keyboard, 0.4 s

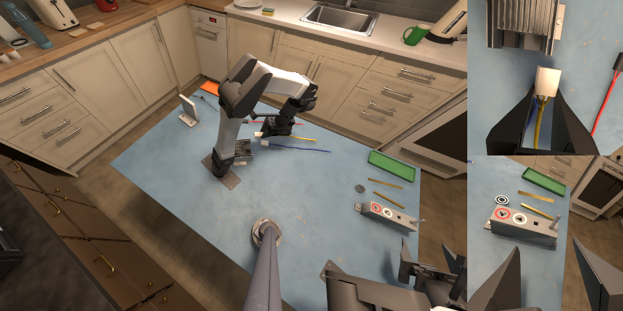R 541 511 11, 47 46 75, 84 -50 -22, 75. L 127 545 441, -24 97 1, -2 -1 100, 29. Camera 1430, 0 86 52, 100 0 0

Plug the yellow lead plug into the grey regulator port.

L> d2 f43 s26 k1 q3 j1 x10
